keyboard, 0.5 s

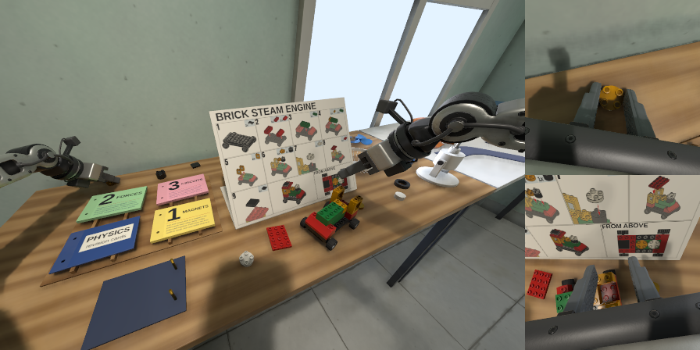R 219 242 371, -37 78 51, 81 0 59, 41. L -530 365 498, 4 76 65, 100 0 -7, 31. Base. Camera 1131, 0 57 82, 100 0 0

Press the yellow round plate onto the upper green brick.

R> d49 r15 w37 i1 e2 L> d7 r66 s3 e3 x11
